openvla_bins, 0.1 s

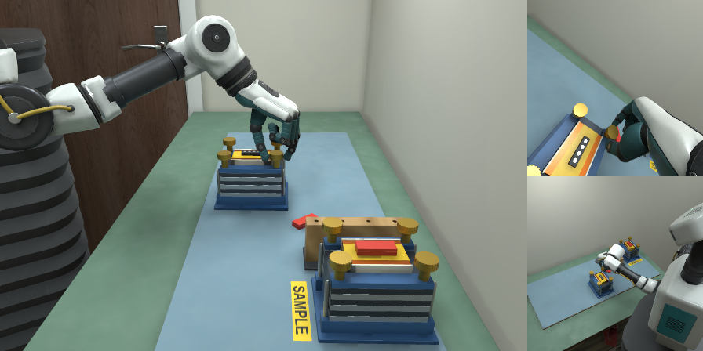R 23 -40 762, 2 91 41, 100 0 -4, 13, tips 13 27 125, 15 67 125, 7 44 69, -10 42 62, -21 41 56. Base. Camera 398, -1 -91 -41

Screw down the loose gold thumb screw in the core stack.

128 128 128 128 128 128 37 124 130 128 132 126 128 128 128 128 128 128 128 128 128 128 128 128 128
